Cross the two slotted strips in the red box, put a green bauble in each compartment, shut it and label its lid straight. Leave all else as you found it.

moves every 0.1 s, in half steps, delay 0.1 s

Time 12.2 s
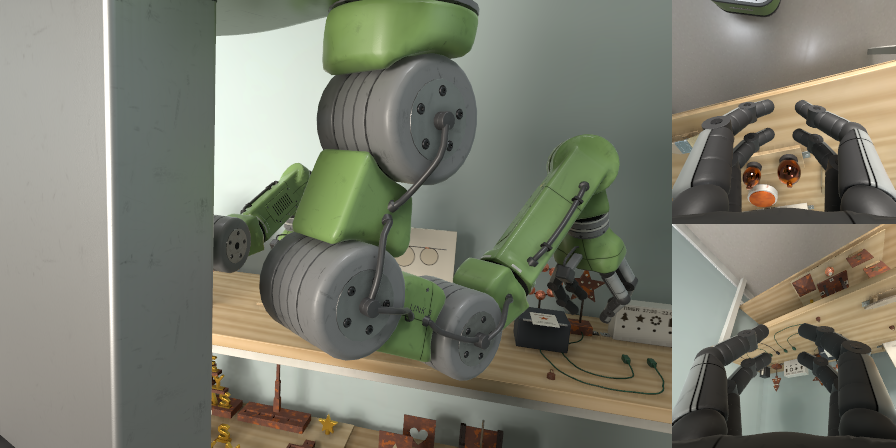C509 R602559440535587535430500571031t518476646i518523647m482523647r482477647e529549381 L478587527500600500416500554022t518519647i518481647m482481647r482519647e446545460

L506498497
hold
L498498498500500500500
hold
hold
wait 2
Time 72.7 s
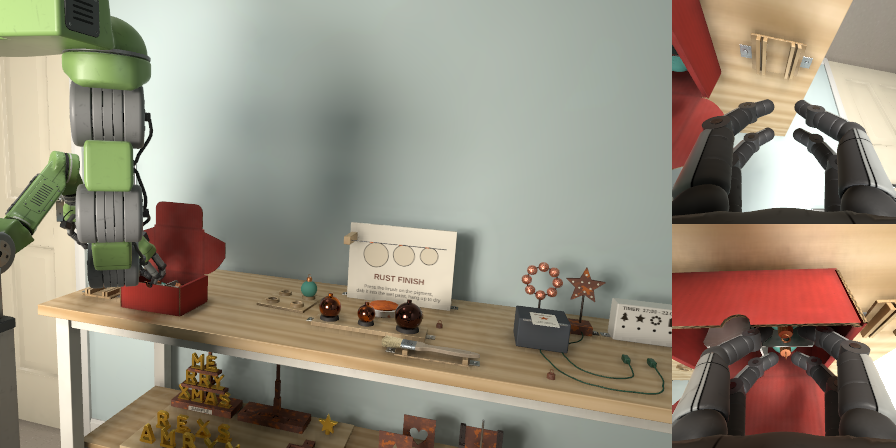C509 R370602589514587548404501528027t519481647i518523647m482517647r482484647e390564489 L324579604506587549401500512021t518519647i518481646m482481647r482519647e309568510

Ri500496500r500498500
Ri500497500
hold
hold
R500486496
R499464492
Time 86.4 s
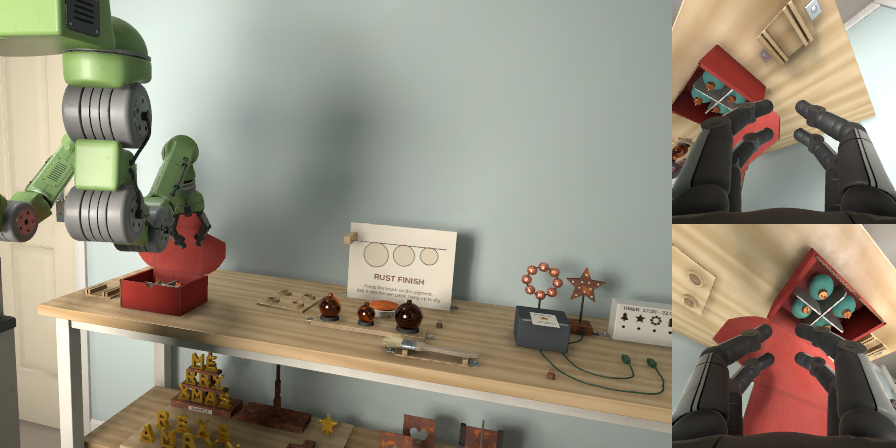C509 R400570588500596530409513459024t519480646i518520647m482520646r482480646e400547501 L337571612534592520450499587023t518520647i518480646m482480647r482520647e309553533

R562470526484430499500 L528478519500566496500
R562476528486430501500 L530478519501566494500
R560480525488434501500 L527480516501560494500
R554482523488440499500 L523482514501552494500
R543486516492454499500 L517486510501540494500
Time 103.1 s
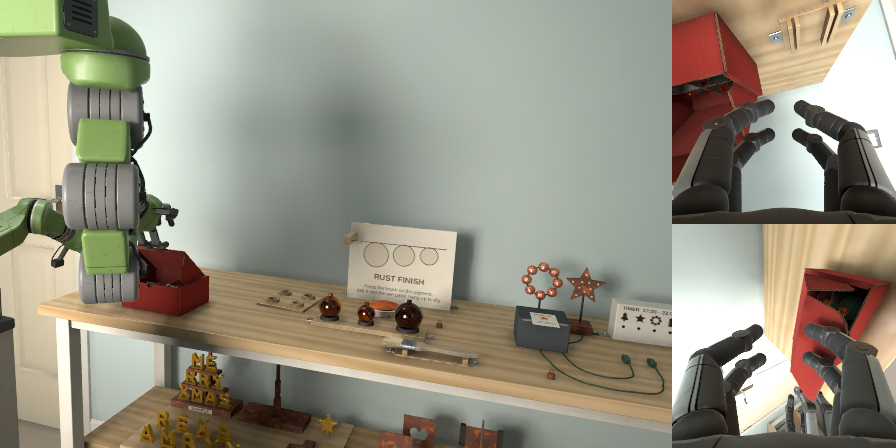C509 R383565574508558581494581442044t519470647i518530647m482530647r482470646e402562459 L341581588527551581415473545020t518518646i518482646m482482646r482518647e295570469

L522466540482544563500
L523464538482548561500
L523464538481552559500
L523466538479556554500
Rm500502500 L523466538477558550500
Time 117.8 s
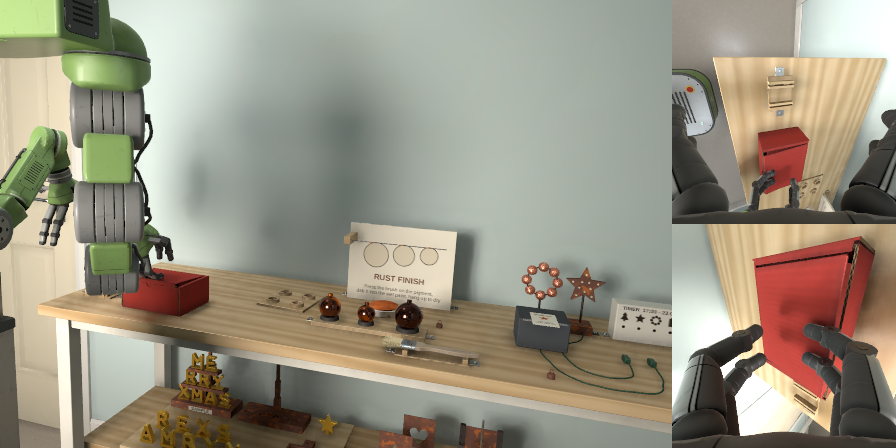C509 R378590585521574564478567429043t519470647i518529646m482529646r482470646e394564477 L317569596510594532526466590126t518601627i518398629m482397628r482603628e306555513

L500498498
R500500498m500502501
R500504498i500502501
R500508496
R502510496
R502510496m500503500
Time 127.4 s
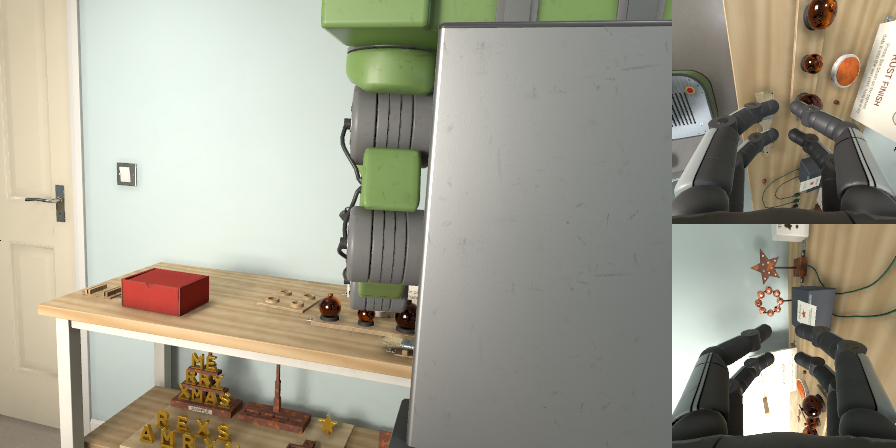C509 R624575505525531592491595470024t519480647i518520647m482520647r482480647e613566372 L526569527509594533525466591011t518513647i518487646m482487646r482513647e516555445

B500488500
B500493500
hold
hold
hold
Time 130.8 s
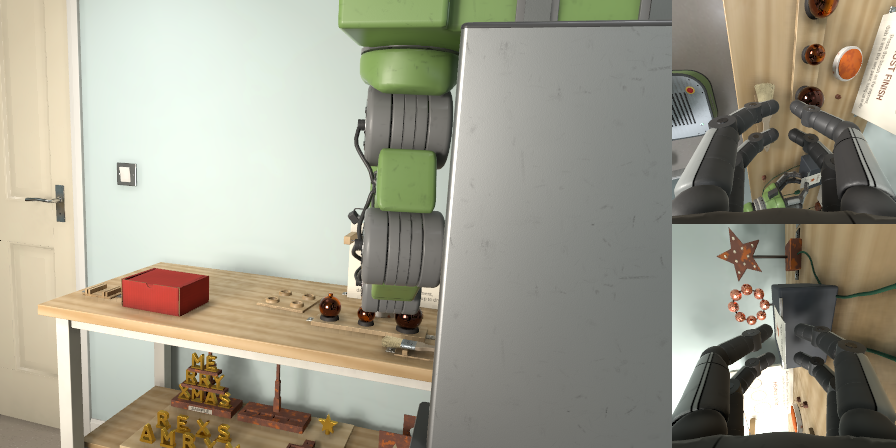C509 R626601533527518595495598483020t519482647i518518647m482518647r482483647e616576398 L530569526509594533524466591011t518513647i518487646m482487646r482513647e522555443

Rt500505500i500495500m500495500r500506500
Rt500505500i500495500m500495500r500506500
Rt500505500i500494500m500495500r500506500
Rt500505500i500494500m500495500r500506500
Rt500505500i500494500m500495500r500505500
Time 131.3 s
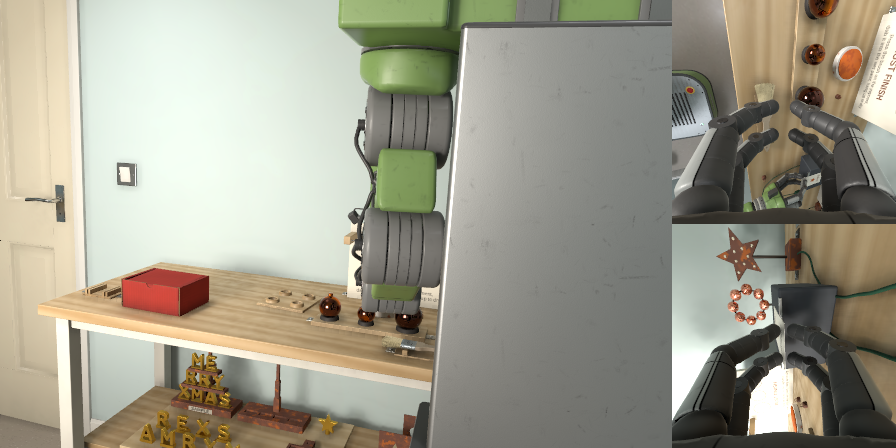C509 R626601533527518595495598483004t519490647i518510647m482510647r482491647e616576398 L530569526509594533524466591011t518513647i518487646m482487646r482513647e522555443

Rt500505500i500495500m500495500r500501499
Rt500502499i500496498m500496498r500506497
Rt500507496i500489494m500490494r500514493
Rt500512493i500482490m500483491r500520490
Rt500513493i500482490m500483491r500521489
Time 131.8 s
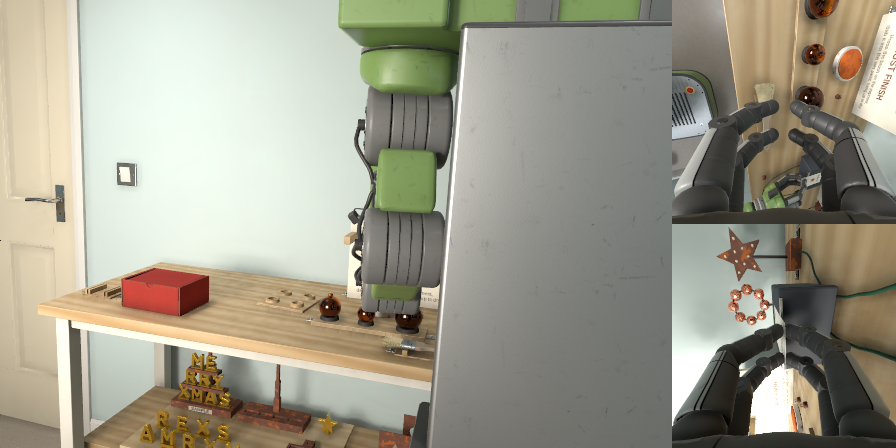C509 R627601533527518595495598483000t519494646i518506646m482506646r482494647e616576398 L530569526509594533524466591011t518513647i518487646m482487646r482513647e522555444

Rt500512494
Rt500511494
hold
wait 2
R497500486
R493500469
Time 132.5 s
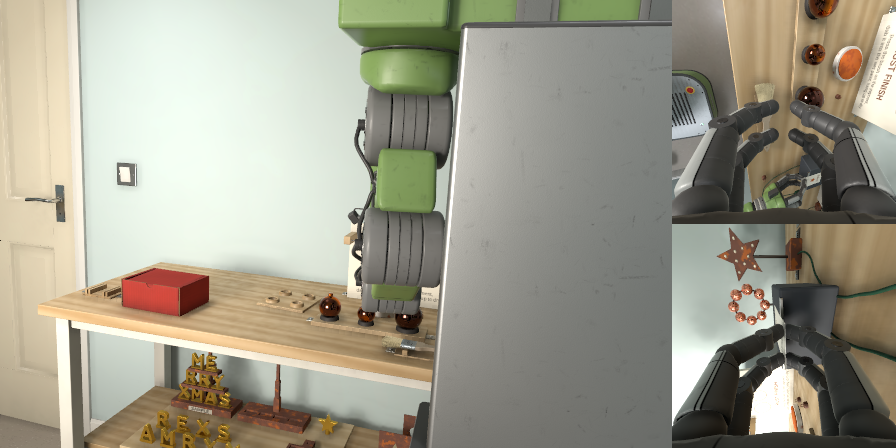C509 R627601533526517595495598483000t519494646i518506646m482506646r482495646e616576398 L530569526509594533524466591011t518513647i518487646m482487646r482513647e522555443

R488502453
R485498444
R485492446i500485493r500518491
R486490451
R488482455
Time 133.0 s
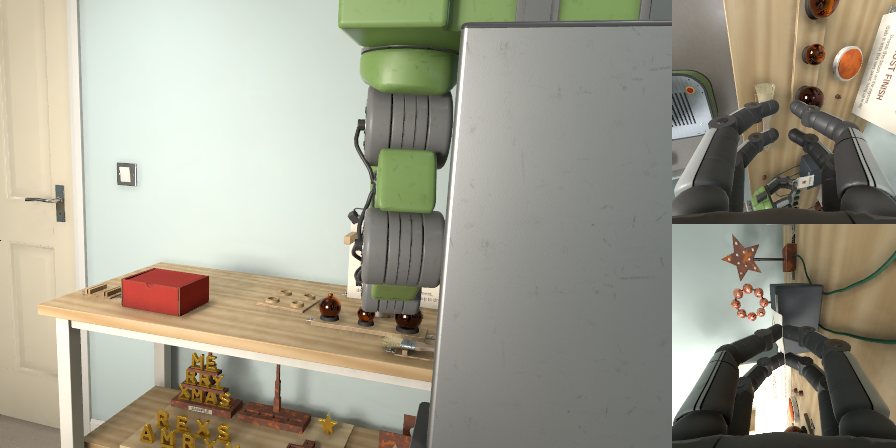C509 R624601523527518595495598483000t519494646i518505645m482506646r482495646e617576388 L530569526509594533524466591011t518513647i518487646m482487646r482513647e522555443

R488468459498500500500
R486442473494504501500
R483414492488508505500
R464414517481508506500
R436440538477508508500
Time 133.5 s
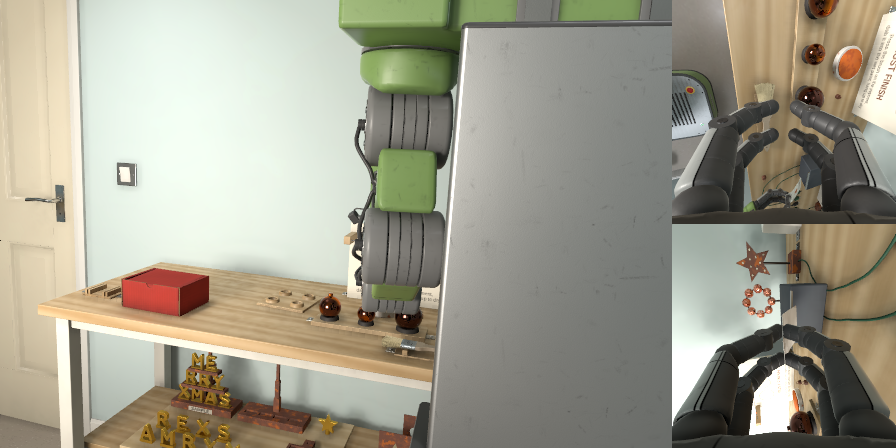C509 R620590515529523593493597479000t519494646i518505645m482506646r482495646e619573382 L530569526509594533525466591011t518513647i518487646m482487646r482513647e522555444

R426468546479506506500
R436486538486504505500
R462496523492502503500
hold
R498498498
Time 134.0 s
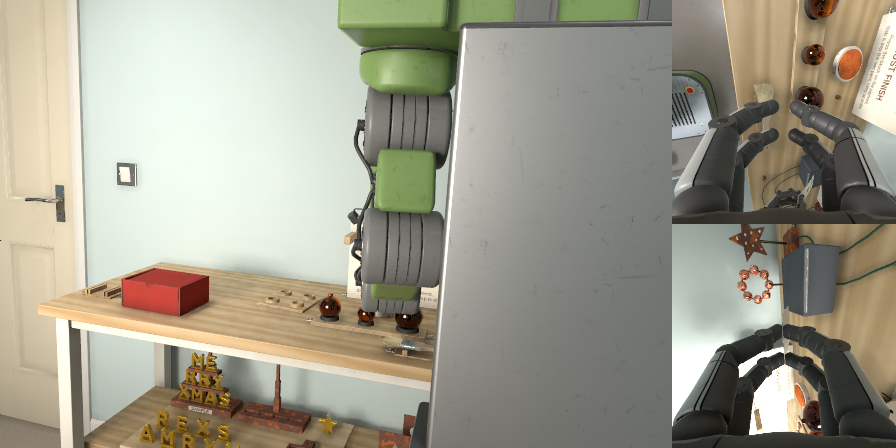C509 R606582524532537587487593465000t519494646i518505645m482506646r482495646e615572399 L530569527509594533524466591011t518513647i518487646m482487646r482513647e522555444

hold
hold
hold
hold
R502500498
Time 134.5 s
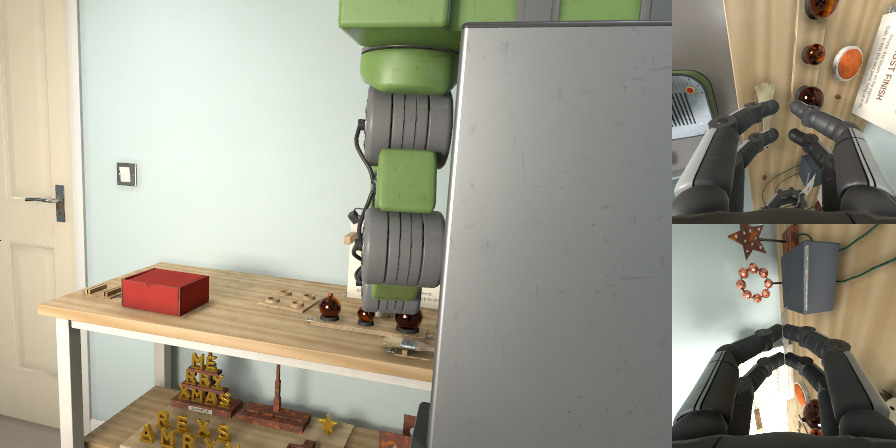C509 R605582524532538587487593465000t519494646i518505645m482506646r482495646e615572399 L530569526509594533524466591011t518513647i518487646m482487646r482513647e522555444

R502500498
hold
hold
hold
R500494498 L500494498
R500480498e500484502 L500480498e500482500
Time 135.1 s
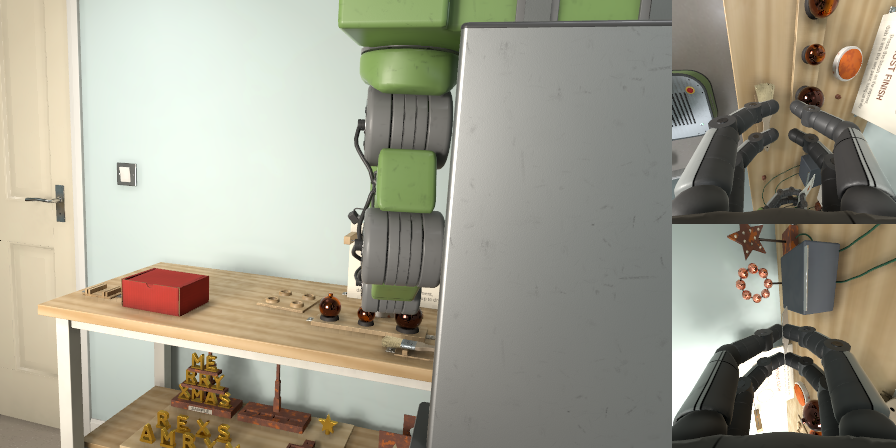C509 R606582524532538587487593465000t519494646i518505645m482506646r482495646e615572399 L530569526509594533524466591011t518513647i518487646m482487646r482513647e522555443

R500464498t500513493i500486493r500519490e500468502 L500464498e500466500
R500454498e500458502 L500454498e500456502
R500458496e500460502 L500456496e500460502
R500468498e500464500 L500468496e500468500
hold
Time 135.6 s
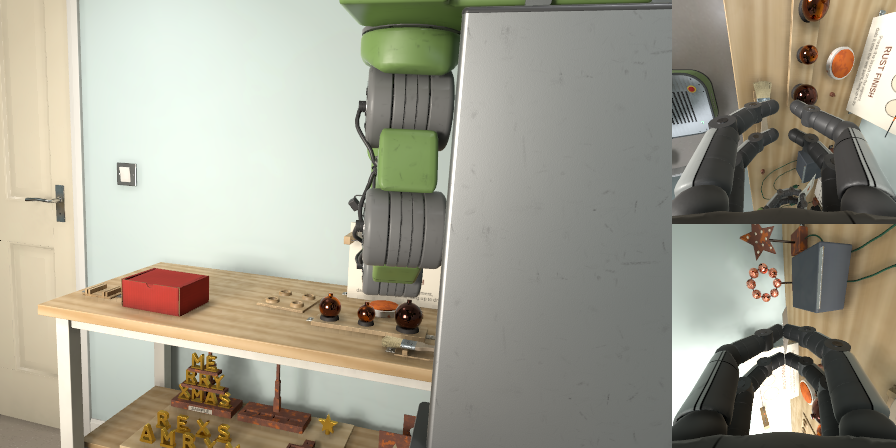C509 R606574524532538587487593465000t519494646i518505645m482506646r482495646e615564399 L530561526509594533525466591011t518513647i518487646m482487646r482513647e522547444

hold
hold
hold
hold
hold
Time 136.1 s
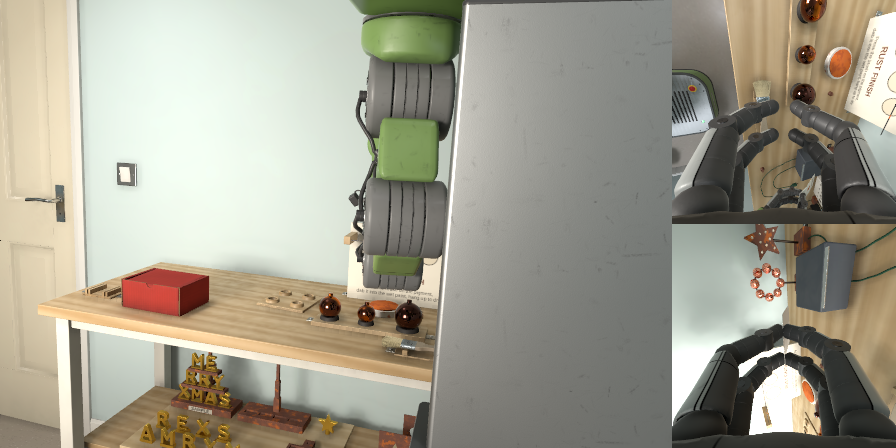C509 R606572525532538587487593465000t519494646i518505645m482506646r482495646e615562399 L530559526509594533525466591011t518513647i518487646m482487646r482513647e522545443

B500503500
B500507500
B500512500
B500516501
B500521501
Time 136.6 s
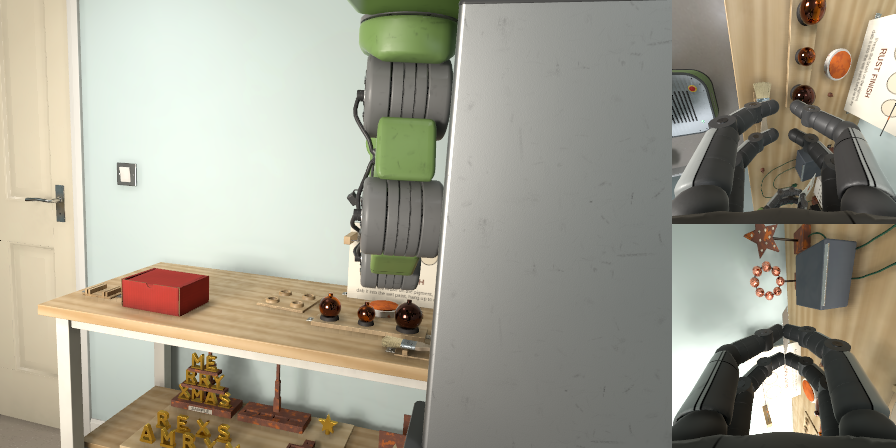C509 R604572525531538587487593465000t519494646i518505645m482506646r482495646e612562400 L528559527509594533525466591011t518513647i518487646m482487646r482513647e519545444

B500525501
B500530501
L498498500 B500533501
B500537501
B500541501
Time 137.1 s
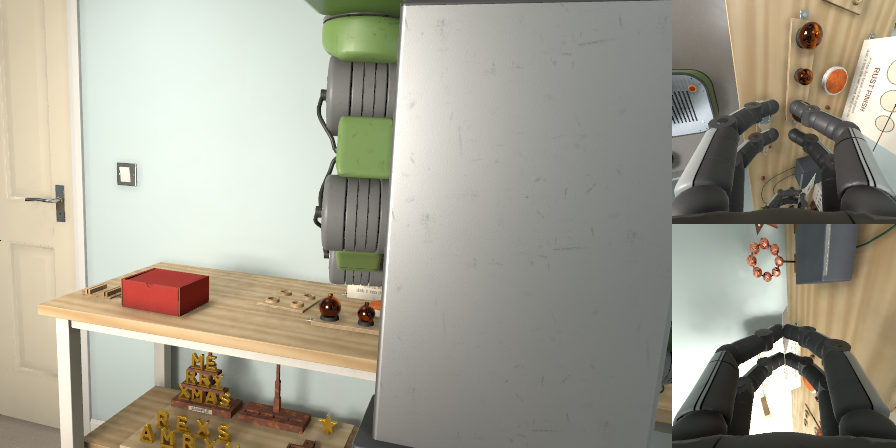C509 R590572529531538587487593465000t519494646i518505645m482506646r482495646e599562404 L514559530509594533524466591011t518513647i518487646m482487646r482513647e506545448

B501545501
B501548501
B500551502
B500555502
B500558502
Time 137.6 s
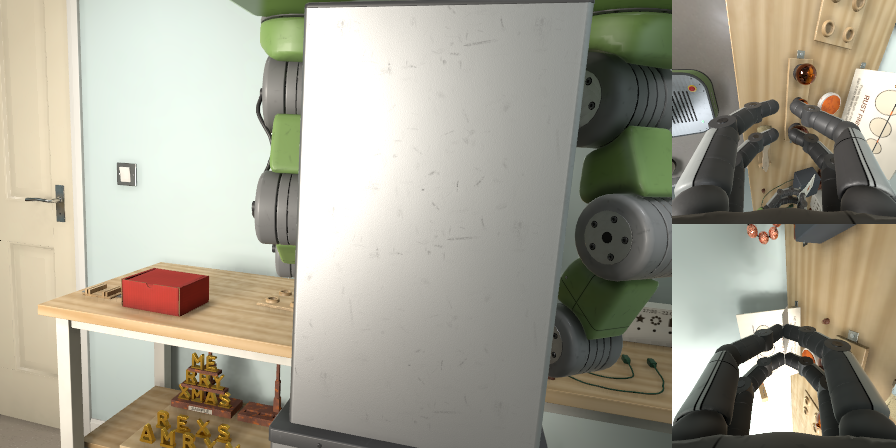C509 R567572535531538587487593465000t519494646i518505645m482506646r482495646e577562410 L491559537508594533524466591011t518513647i518487646m482487646r482513647e483545454

B500560501
B500562502
B501565502
B501567502
B500568502
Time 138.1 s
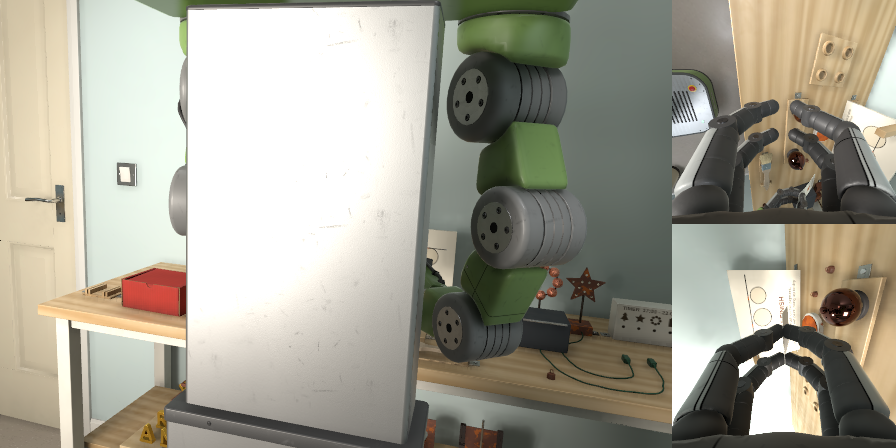C509 R535572543530538588487593465000t519494646i518505645m482506646r482495646e546562419 L460559544508594533523466591011t518513647i518487646m482487646r482513647e452545461

B500569502
Ri500487494m500483491 B500570502
B500571502
B500572502
B500572502
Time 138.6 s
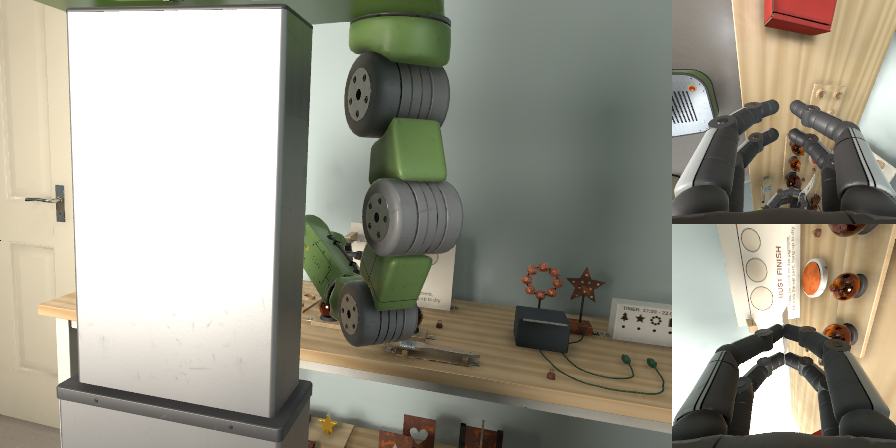C509 R500572553530538588488593464000t519494645i518505645m482506646r482495646e511562428 L424559553508594533523466591011t518513647i518487646m482487646r482513647e417545470

B501571502
B500571503
B500570503
B500569502
B501568502
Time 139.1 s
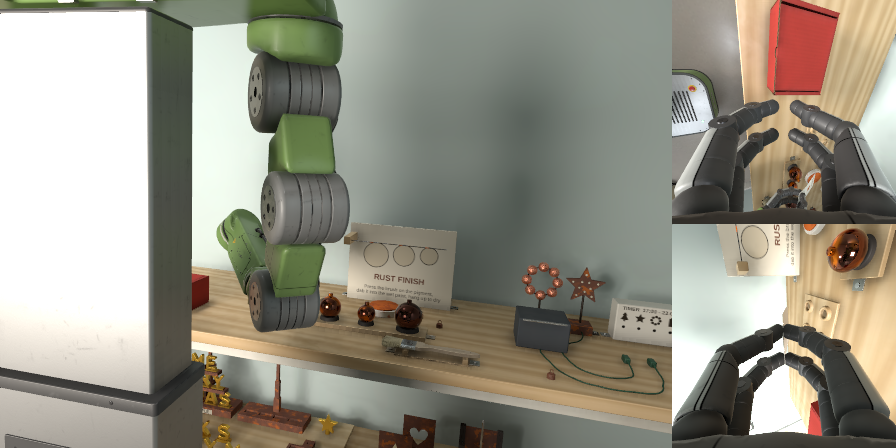C509 R463572562529538588488593464000t519494645i518505645m482506646r482495646e476562437 L387559562508594533522466592011t518513647i518487646m482487646r482513647e381545479

L502498496 B501567502
B500564502
B500561501
B500560501
B501557502
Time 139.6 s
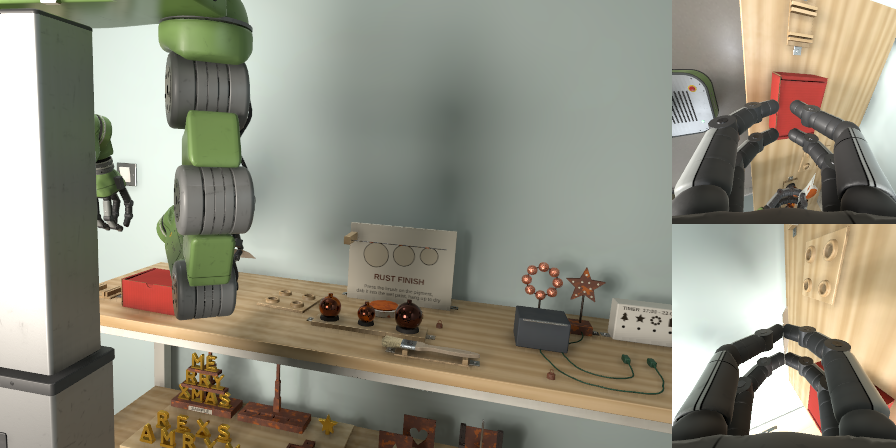C509 R429572570528538588488593464000t519494645i518505645m482506646r482495646e443562445 L353559569508594533521466592011t518513647i518487646m482487646r482513647e348545486

B500554502
B500551502
B500548501
R502498496 B500544501
B500541501
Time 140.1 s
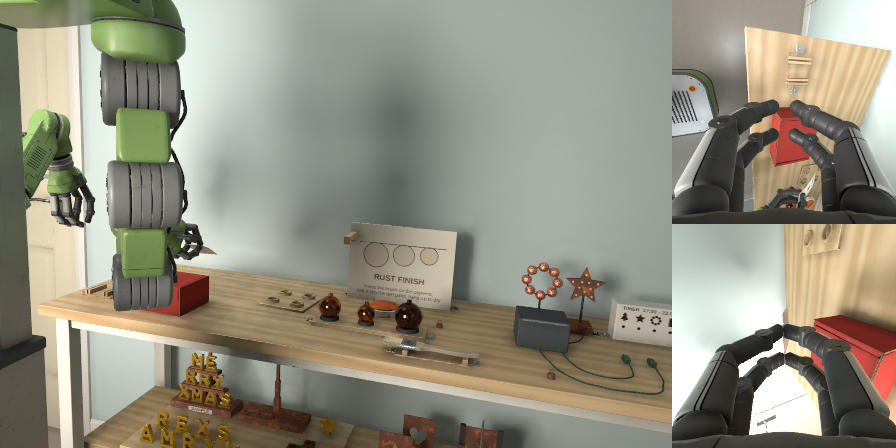C509 R401572577528538588489593464000t519494645i518505645m482506646r482495646e416562452 L326559575508594533521466592011t518513647i518487646m482487646r482513647e321545492

B500536501
B500533501
B500528501
B500524501
B500520501
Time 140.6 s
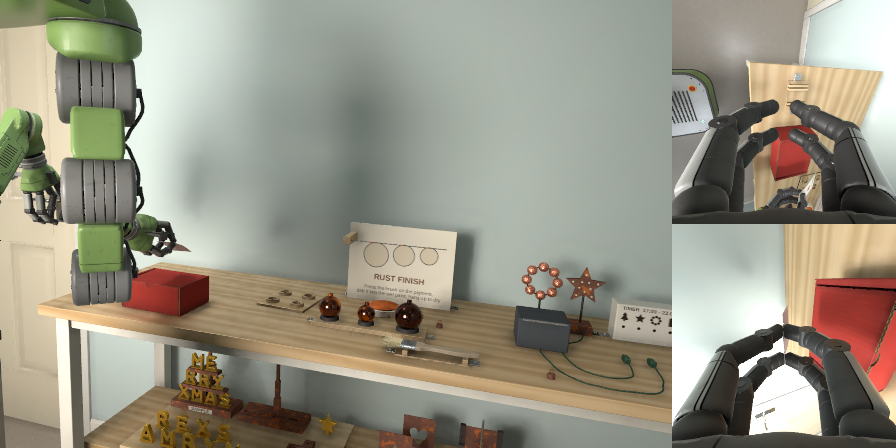C509 R383572581528538588489593464000t519494645i518505645m482506646r482495646e398562456 L307559579507594533520466592011t518513647i518487646m482487646r482513647e303545496

B500516501
B501511500
B500506500
hold
hold
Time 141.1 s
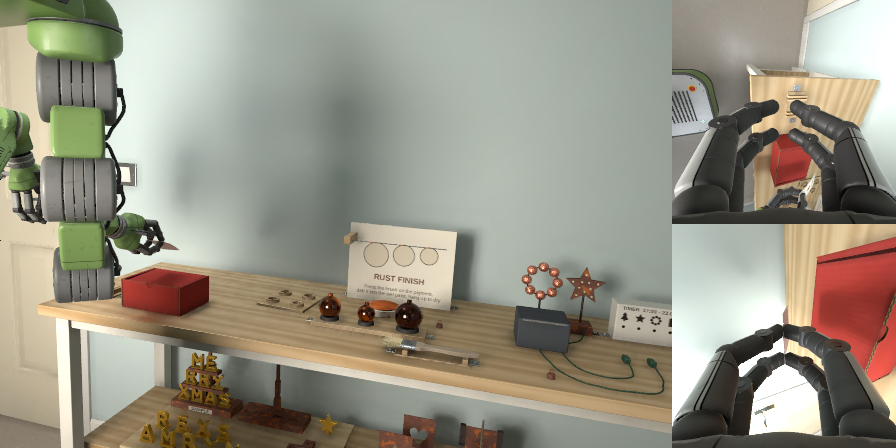C509 R375572583527538589489593464000t519494645i518505645m482506646r482495646e391562458 L300559581507594533520466592011t518513647i518487646m482487646r482513647e296545498

hold
hold
hold
R503516508494502501500 L520506504498500500500
R509534515488504505500 L547514512496502502500
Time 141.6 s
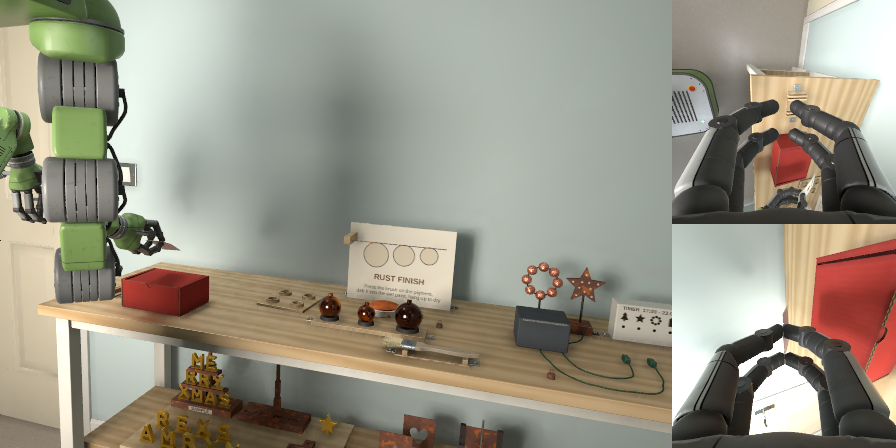C509 R376572582527538589489593464000t519494645i518505645m482506646r482495646e391562458 L300559581507594533520466592011t518513647i518487646m482487646r482513647e296545498

R514550519483504507500 L578524521492504503500
R514558519481504506500 L600530527490504503500
R509554509 L616534528488504503500
R502542496494502501500 L622536529488504503500
R497532488 L624536529488504503500
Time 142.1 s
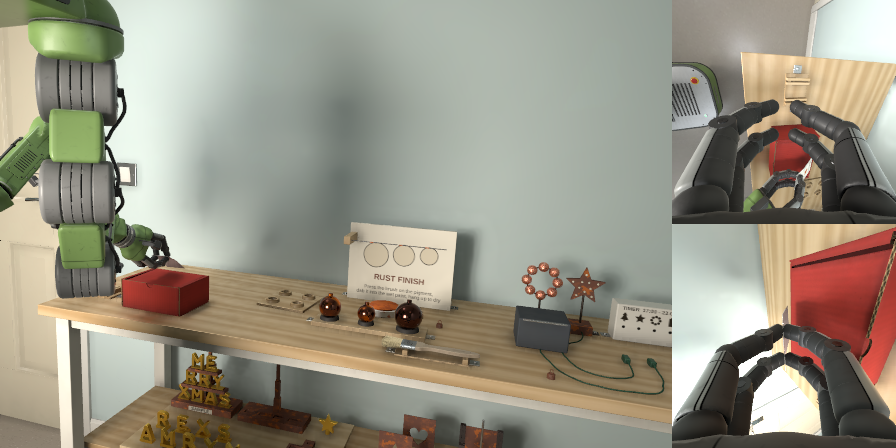C509 R378585587528549582484587453000t519494645i518505645m482506646r482495646e389562464 L320566587506597525523474594011t518513647i518487646m482487646r482513647e302545506

R495524486t500513493i500488495r500519489 L622536529488506503500
R497520486 L622536531488506501500
R497516488 L624536533490504501500
R499510492 L624538533490504501500
L622538531488504501500
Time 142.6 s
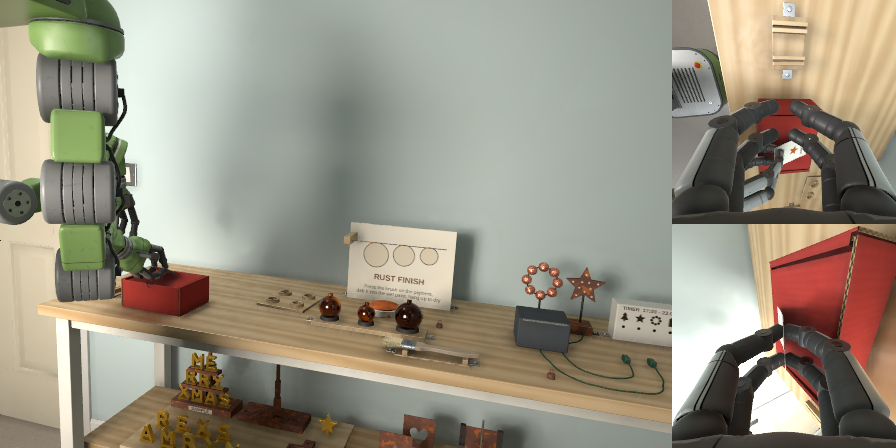C509 R378591584529550582484587453000t519494645i518505646m482506646r482495646e389563462 L351576595503599513528487595011t518513647i518487646m482487646r482513647e318540522

L620536531488504501500
L612534530490504501500
L587536520494504499500
L559540509496502500500
L526544496
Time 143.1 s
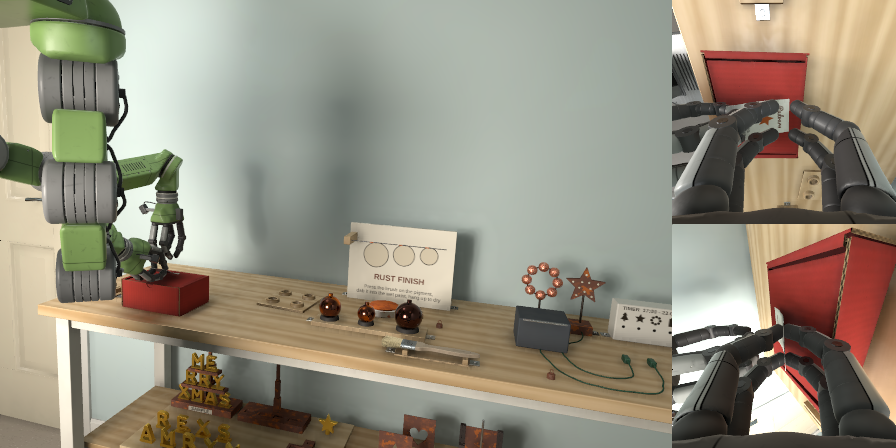C509 R378592584529550582483586453000t519494645i518505646m482506646r482495646e390563461 L380586603500600502531498595011t518514647i518487646m482487646r482513647e337524537

L505540492
R496498498 L495536493
L496524498
L498518498
L498518498
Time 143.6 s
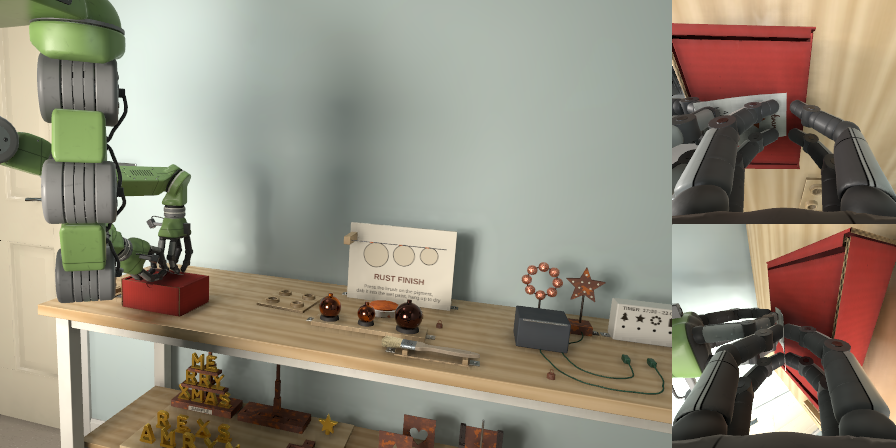C509 R377592584529550582484587453000t519494645i518505646m482506646r482495646e390563461 L383596602500600501532499595011t518514647i518487646m482487646r482513647e340521539

L498514496
Lm500500501
hold
Lt500502501i500499501r500502501
Rt500510495i500490496m500487494r500515493
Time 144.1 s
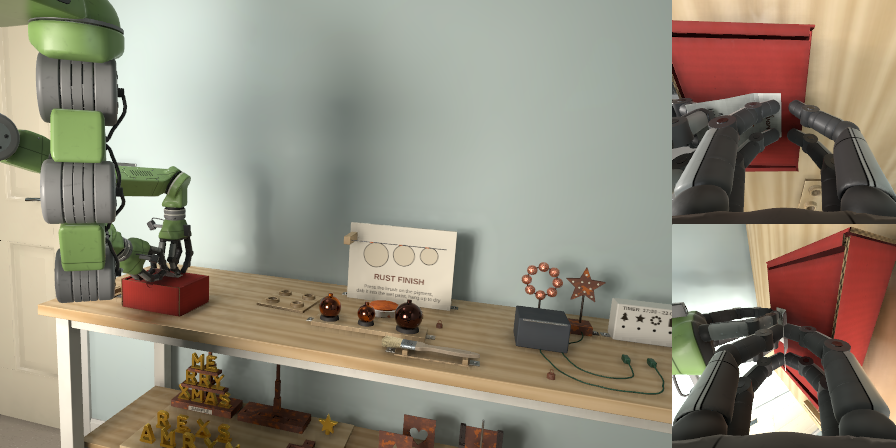C509 R377592584529550582484587453000t519494645i518506646m482506646r482495646e389563461 L384597602501600502531498595008t519512646i518488646m482488646r482512646e340520539

Rt500503499i500496499m500495498r500505498 Lr500503501
Rt500499500i500501500m500501500r500499500 L497514494t500503502i500498502m500497502
Rt500499500i500501500m500501500r500499500 Lr500503502
Rt500498500i500502500m500502500r500498500 Li500497502m500496502
Ri500502500m500502500r500498500 Lt499504501
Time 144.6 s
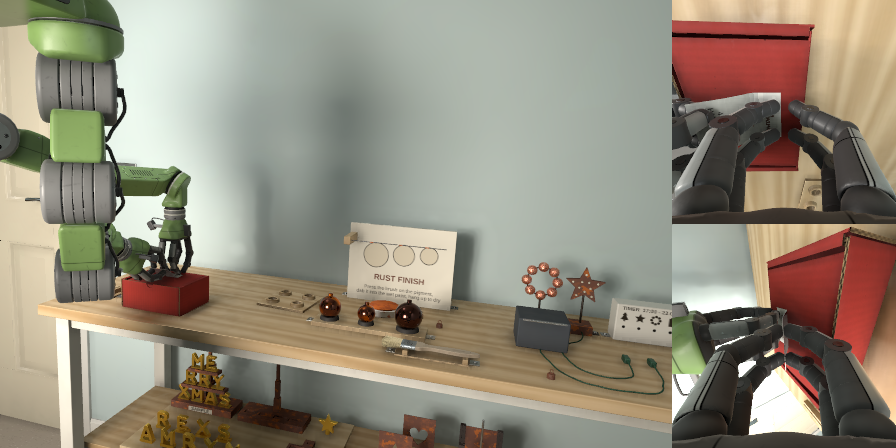C509 R377592583529550582484587453000t519492646i518507646m482508646r482494647e389563461 L384596603501600502532498595008t519512646i518488646m482488646r482513646e340519539

Rt500494500i500507500m500506500r500493500 Lr500503501
Rm500508500r500493500 Lm500495502
Rm500508500r500494500 Lt500504501i500496502r500504501
Rt500498500m500506501
Rm500504501 Lm500494502
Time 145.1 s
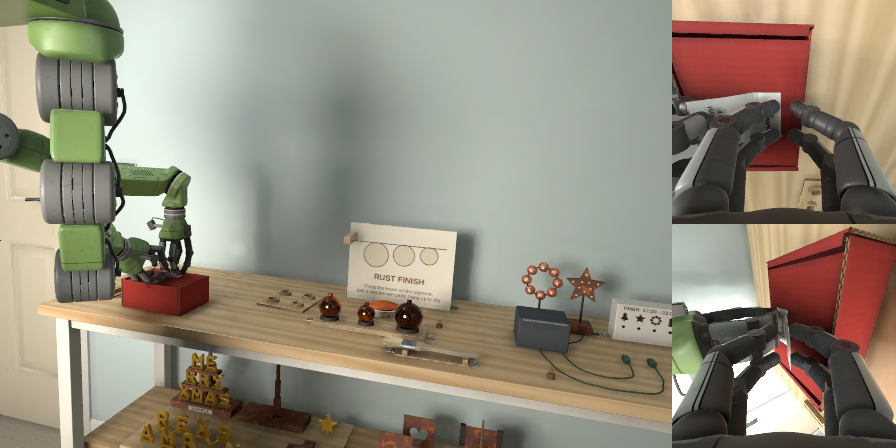C509 R377592583529550582484587453011t519486646i518514646m482515646r482487647e389563461 L384596603501600502531498595010t518513646i518488646m482488646r482513646e340519539

Rm500503501
R500498500 Li500495502
Rm500500501
R500498500m500499500 Lt501502501m500493502
R500498500 Li500495502
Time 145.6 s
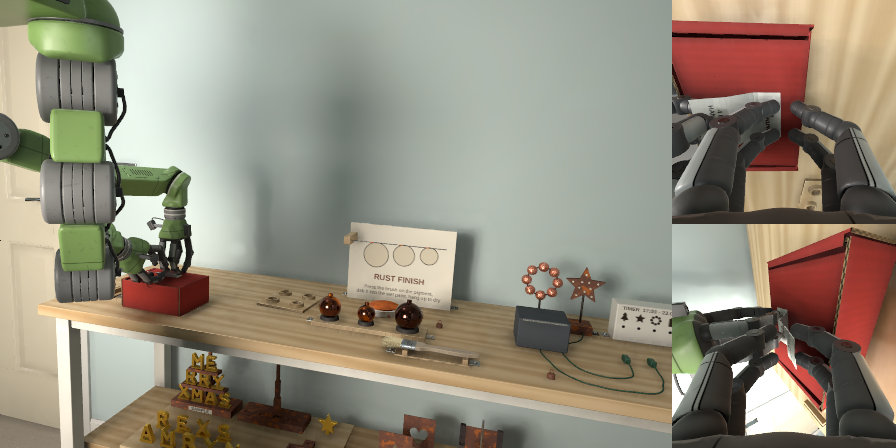C509 R377592583529550582484587453013t519486646i518515646m482519647r482485647e389563461 L384596603500600502532498595011t518514647i518487646m482488646r482513646e340519539

Rm500498500 Lr500504502
R500498498m500498500 Li500495502
R498498496m500498500 Lt500502501
R498496496 Li500495502m500494502
R497496494m500498499
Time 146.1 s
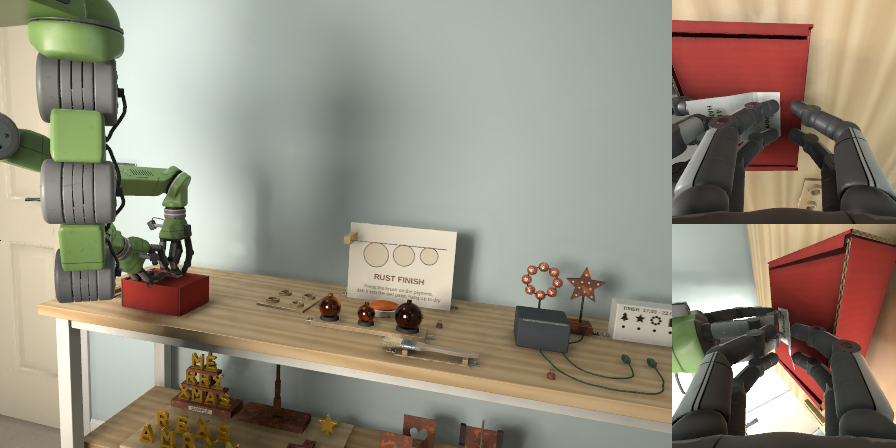C509 R377591583529550582484587453013t519486646i518515646m482517647r482485647e390563461 L384596603501600502532498595011t519514647i518487647m482486646r482513647e340519539

R497494492
R495494490
R495492490m500497498
R495494490m500497499 Lm500497502r500504501
R497494492m500497499 L495516493t500501500
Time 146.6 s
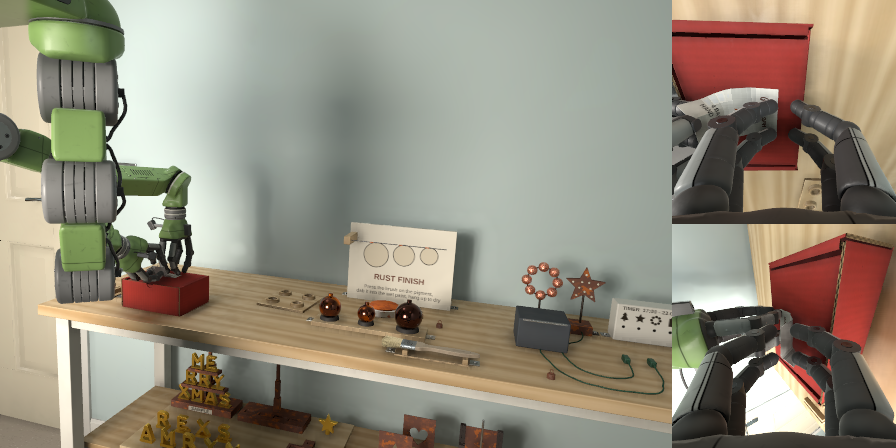C509 R377590582529550582484587453013t519486646i518515646m482516647r482485647e390563460 L384596603501600502532498595013t519514647i518485647m482484647r482514647e340519539

R497494492 Lm500499502
R497494492 Lt499500500i500497501
R495494490 Lt500499500i500498501
Lm500499502r500501501
R496496496 Lt500499500i500499501r500501501
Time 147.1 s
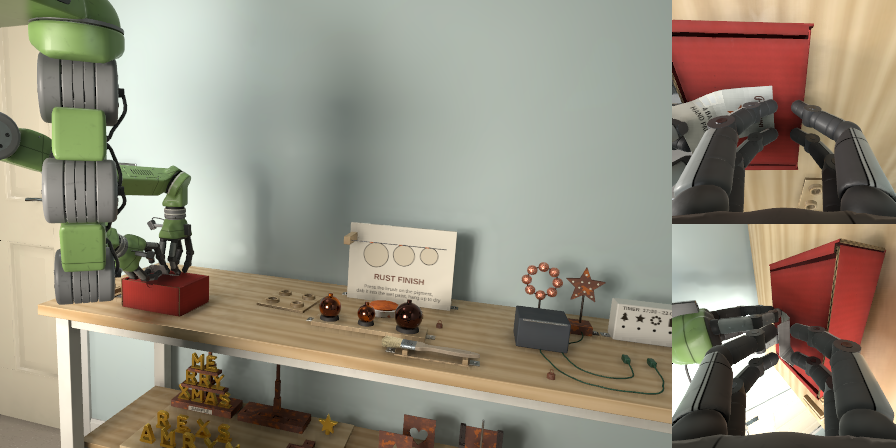C509 R376589580529550582483587453013t519486646i518515646m482515647r482485647e390563459 L384596603501600502532498595014t518515647i518485647m482486647r482515647e340519540

Lm500498501
hold
Li500500501
Rm500501500 Lt500499499i500501500r500501500
Lr500499500
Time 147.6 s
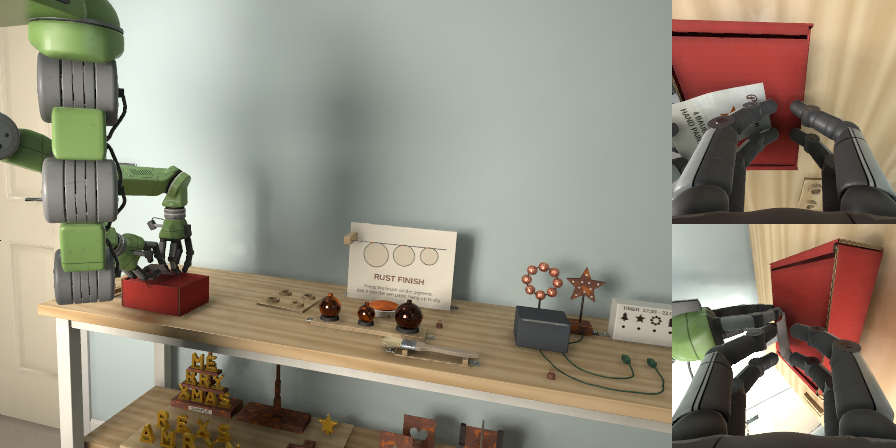C509 R376588579529550582484587453013t519486646i518515646m482514646r482485647e391563458 L384596603501600502532498595013t518514647i518485647m482486647r482515647e340519539

R498500498 Lm500498500
R498498496m500501500 L495518493
R499496494m500501500 Li500501500
R499496494 Li500502500
R497496494m500501500 Lt500501501r500498500
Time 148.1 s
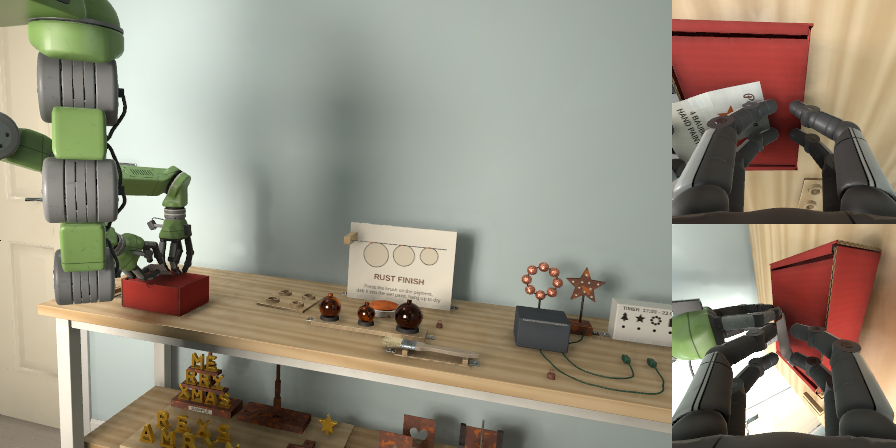C509 R376588578529550582484587453013t519486646i518515646m482515646r482485647e391562458 L384596603501600502531498595012t518513646i518485647m482486647r482515647e340519540

R497496494 Li500503500
hold
Rm500501501
Rm500500501 Li500504500r500497500
Lm500499500
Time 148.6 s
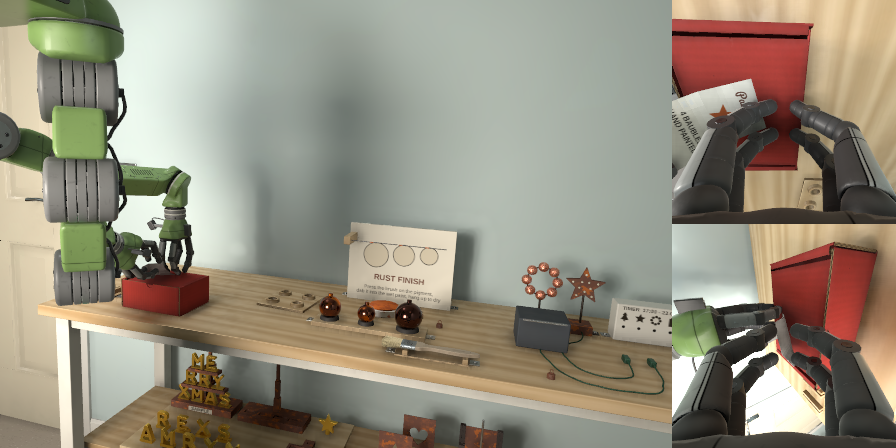C509 R375587577529550582484587453013t519486646i518515646m482516646r482485647e391562457 L384596603501600502531498595013t518513647i518485647m482486647r482515647e340519540

hold
L495514493498502500500i500505499
L496500498498504500500m500501500
L498484504498508500500r500498500
L498472504500522500500i500501500
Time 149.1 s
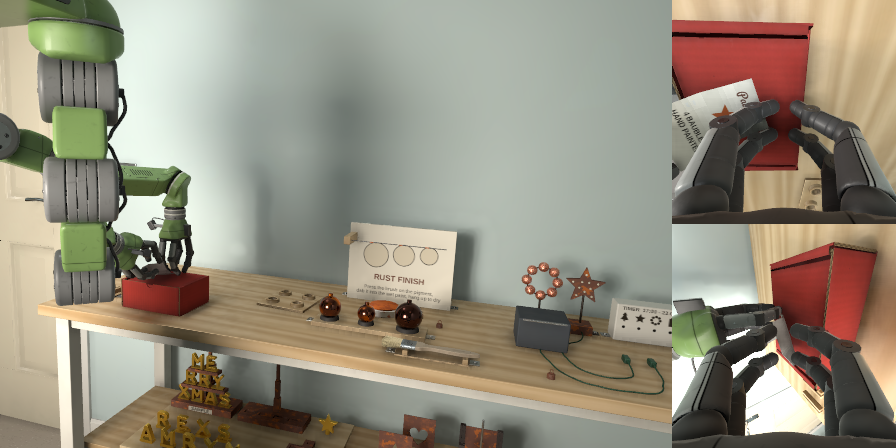C509 R375588577529550582484587453013t519486646i518515646m482516647r482485647e391562457 L384596603501600502532498595009t518513647i518488646m482485647r482513647e340519539

Rm500499499 L500466504500538500500i500498500r500501500
L496472498500550502500
L498472498502558500500
L496482496500562500500
L498482498500564502500
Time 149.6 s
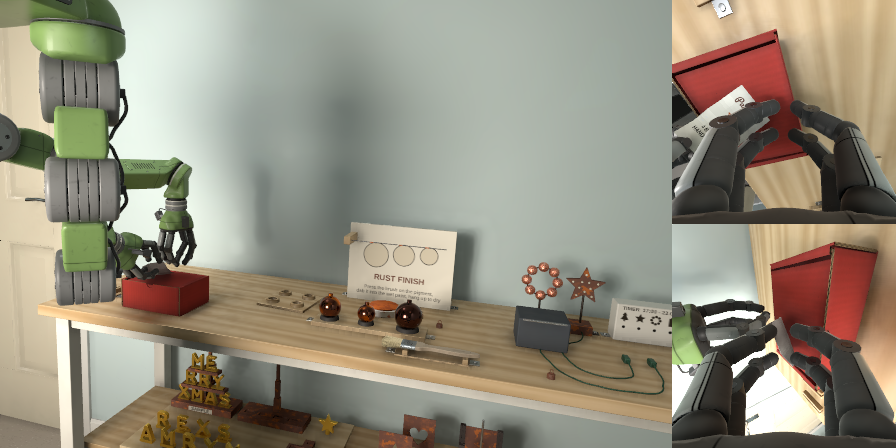C509 R375587577529550582483587453013t519486646i518515646m482515646r482485647e391562457 L384590604501600502562498578010t518514647i518487646m482486647r482513647e340517540

Rm500501500 L498482500500564502500
L498484498500562500500
L496484496500562500500
Rm500501501 L496482496502562502500
L498482496502564502500
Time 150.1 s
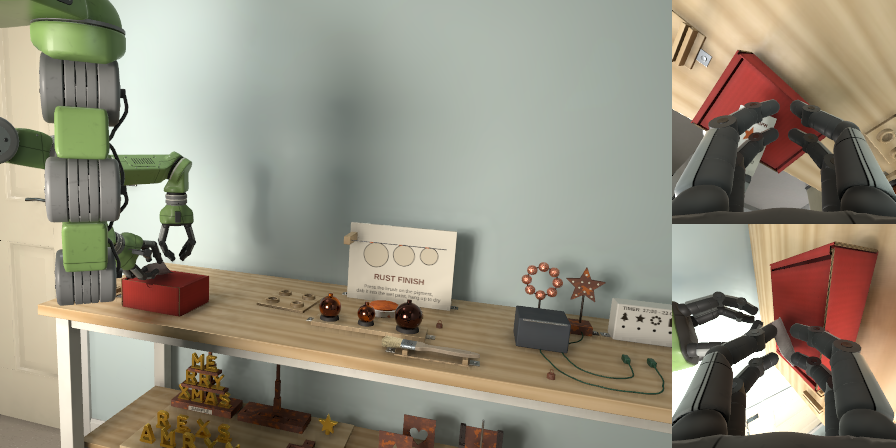C509 R375588577529550582483586453013t519486646i518515646m482515646r482485647e391562457 L384586604501600501594499533011t518514647i518487646m482486647r482513647e340515540

L498484498500562500500
L498486498500558500500
Rm500499500 L498486498500552500500
L498490496500540502500
L498492498500528500500
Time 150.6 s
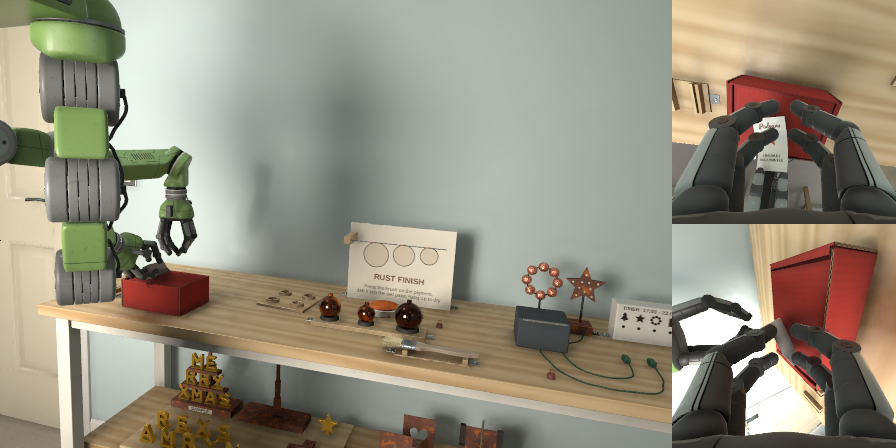C509 R375588577529550582483587453013t519486646i518515646m482516647r482485647e391562457 L384582604501600501598500481011t518514647i518487646m482486647r482513647e340513540

L498494498
Rm500499499 L496498496500504500500
hold
L498498498
L498498498
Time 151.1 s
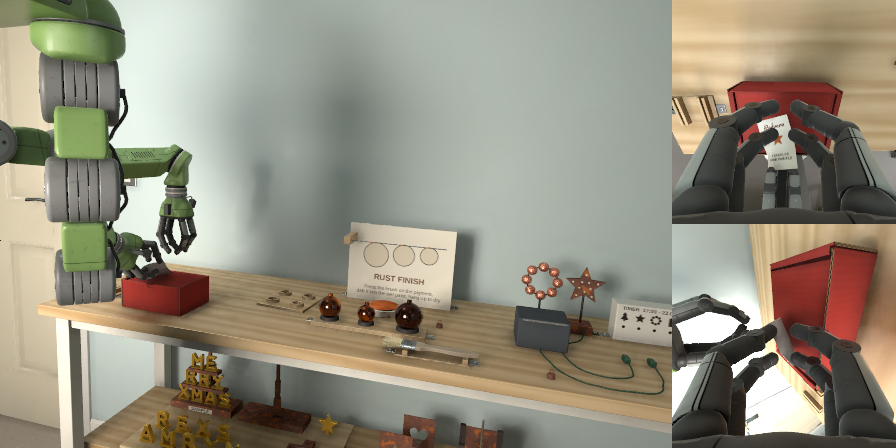C509 R375588577529550582483587453013t519486646i518515646m482515646r482485647e391562457 L384581604500600501595500468011t518514647i518487646m482486647r482513647e340512540

Rm500501500
R500496498
R500482500
R500468502502500500500
R499466506506506505500m500500501
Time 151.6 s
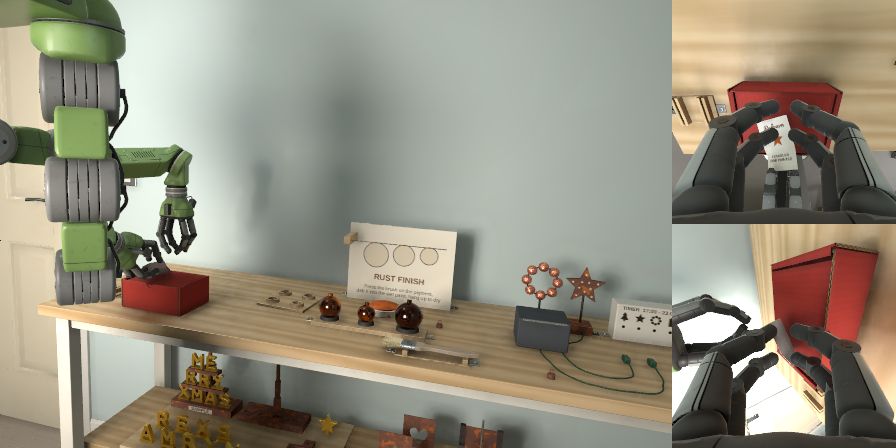C509 R375586577529550582484587453013t519486646i518515646m482515646r482485647e391562457 L384581604500600501595500468011t518514647i518487646m482486647r482513647e340512540

R501474506509512507500
R501486506513518511500
R499496506517522514500
R499500508519522514500
R499504508519522514500
